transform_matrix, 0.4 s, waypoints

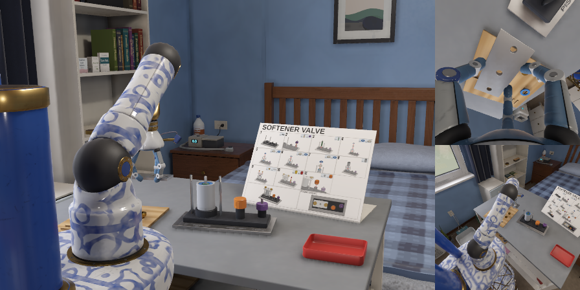R 569 228 139, -1 0 -100, -99 -17 1, 60, tips 0 -49 146, 27 17 145, -27 17 145. Base. Camera -643 -573 510, 89 42 -19, 42 -91 -2
matrix: 0.172 -0.985 -0.010 0.569 -0.985 -0.172 -0.002 0.228 0.000 0.010 -1.000 0.139; gripper: 0.060; thumb: 0.000 -0.049 0.146; index: 0.027 0.017 0.145; middle: -0.027 0.017 0.145
base: 0.000 0.000 0.000

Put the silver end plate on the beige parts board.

matrix: 0.172 -0.985 -0.003 0.564 -0.985 -0.172 0.004 0.315 -0.004 0.002 -1.000 0.072; gripper: 0.041; thumb: 0.000 -0.030 0.143; index: 0.016 0.009 0.141; middle: -0.016 0.009 0.141
